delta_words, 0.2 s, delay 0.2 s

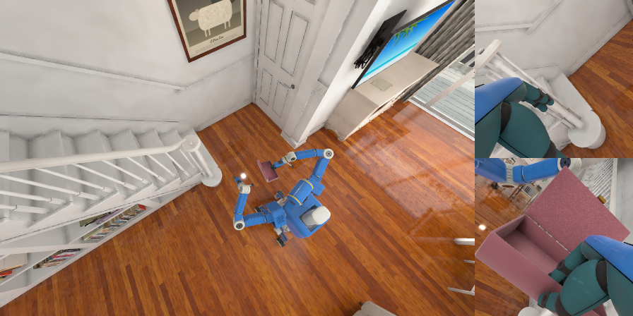R 280 1496 579, -38 92 -13, -87 -40 -30, 0, tips 15 33 124, 21 46 124, 3 48 123. L -62 1460 431, -5 100 8, 56 9 -82, 96, tips 15 12 123, 21 -106 124, 4 -106 125. Base. Camera 1930, -5 90 43, 100 5 0

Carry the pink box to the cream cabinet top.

R up 1 tipaway 0t505530487i498480489m502493496 L right 1 tipaway 0 B490444501
